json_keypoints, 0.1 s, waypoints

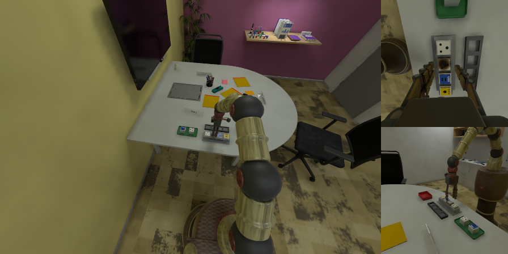R 711 52 105, 0 0 -100, 100 -8 0, 59. Camera 56 199 984, 61 6 -79, 9 -100 0
{"arm": {"points": [711.5, 51.7, 225.1, 671.8, 54.6, 105.2, 750.9, 48.5, 105.1]}}

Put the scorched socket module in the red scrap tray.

{"arm": {"points": [711.2, 52.8, 205.8, 671.1, 55.3, 85.9, 750.8, 49.2, 85.8]}}
